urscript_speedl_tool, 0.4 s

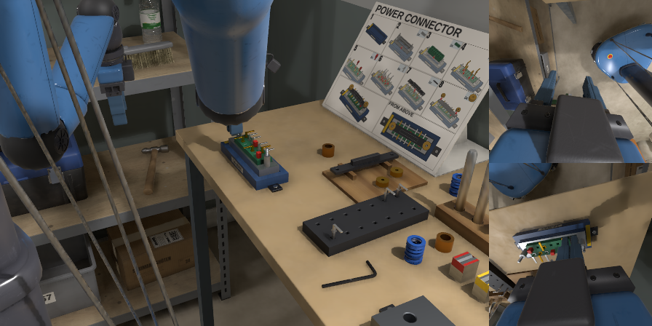R -31 466 967, 0 100 0, -40 0 92, 6. L -286 439 997, 2 99 11, 21 10 -97, 54. Base. Camera 545, -1 50 87, 100 2 0

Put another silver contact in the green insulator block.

speedl(in_tool([-0.056, -0.101, -0.056, 0.00, 0.01, 1.49]), a=5) # right
rq_move(211) # right
speedl(in_tool([0.000, 0.000, 0.000, 0.00, 0.00, 0.00]), a=5) # left
rq_move(109) # left
set_base([0.000, 0.000, 0.000])
